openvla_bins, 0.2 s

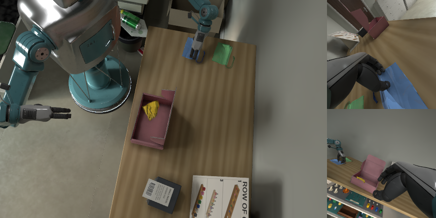R -367 9 857, 38 1 93, 92 12 -38, 31, tips 15 24 124, 21 70 125, 4 70 125. L 159 -304 1266, -9 30 95, 23 -92 32, 31, tips 15 -24 124, 21 -70 126, 4 -70 125. Base. Camera 1919, 8 -30 -95

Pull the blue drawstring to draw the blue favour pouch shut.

128 128 128 128 128 128 83 128 128 128 128 128 128 128 128 128 127 129 132 128 128 128 82 128 128 128 128 128 128 128 128 128 128 128 128
